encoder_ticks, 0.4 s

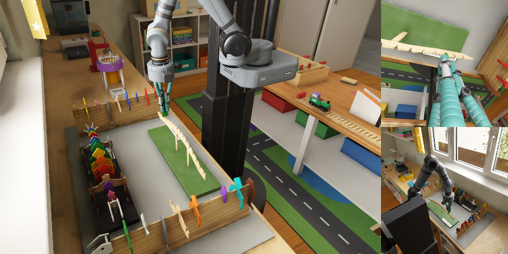R joints 70 43 27 133 -9 24 -87, 2 -395 171, -1 2 -100, -50 -86 -1, 8. Torso joints 797. Base. Camera 898 -714 710, -74 37 -56, 44 90 0
2849,2534,2359,3559,1950,2322,1063,8,797,0,0,2048

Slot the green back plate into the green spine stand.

2837,2548,2421,3554,1945,2257,1102,0,797,0,0,2048
